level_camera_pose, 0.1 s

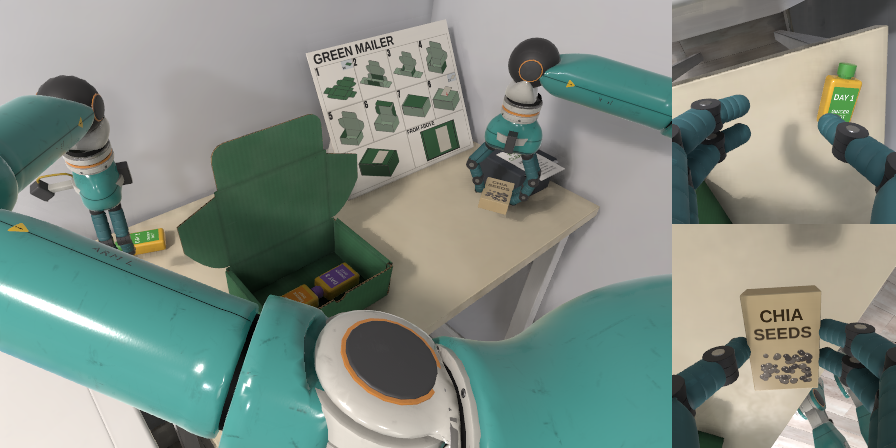R 301 515 726, 0 100 1, 91 0 -41, 45, tips 0 -31 145, 12 31 146, -12 31 147. L -330 506 583, -5 99 14, -36 -15 92, 48, tips 0 33 145, 12 -32 146, -12 -32 147. Base. Camera 617, 1 64 77, 100 -2 0
R575629432500600501591500459045t500500500i500500500m500500500 L417627396495599514464485592048t500500500i500500500m500500500 B500500500

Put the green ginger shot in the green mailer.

R573628428500600500584500445030t500513497i500490498m500490498 L415629408495599515467484593048i500499500m500499500
